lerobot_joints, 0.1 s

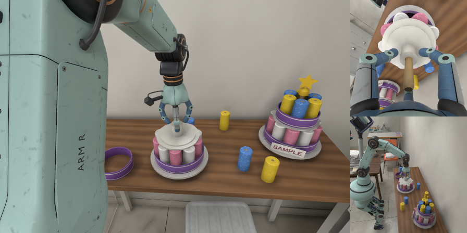R joints 11 13 100 2 58 -20, 448 -91 182, -1 -1 -100, 99 14 -1, 52, tips 0 -34 146, 29 17 147, -30 17 147. Torso joints 251. Base. Camera -82 -164 559, 83 12 -55, 10 -99 -7
{"j1.pos": 11.3, "j2.pos": 13.5, "j3.pos": 100.0, "j4.pos": 1.6, "j5.pos": 58.1, "j6.pos": -20.2, "grip.pos": 36, "thumb_x.pos": 0.0, "thumb_y.pos": -33.9, "thumb_z.pos": 146.0, "index_x.pos": 29.4, "index_y.pos": 16.7, "index_z.pos": 146.7, "middle_x.pos": -29.5, "middle_y.pos": 16.7, "middle_z.pos": 146.9, "t1.pos": 251.1, "forward.pos": 0.0, "left.pos": 0.0, "turn_left.pos": 0.0}

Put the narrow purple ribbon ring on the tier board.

{"j1.pos": 11.3, "j2.pos": 10.9, "j3.pos": 98.0, "j4.pos": 1.6, "j5.pos": 61.9, "j6.pos": -18.2, "grip.pos": 31, "thumb_x.pos": 0.0, "thumb_y.pos": -30.4, "thumb_z.pos": 145.5, "index_x.pos": 23.4, "index_y.pos": 13.2, "index_z.pos": 144.7, "middle_x.pos": -23.0, "middle_y.pos": 13.2, "middle_z.pos": 144.9, "t1.pos": 251.1, "forward.pos": 0.0, "left.pos": -0.1, "turn_left.pos": 0.0}
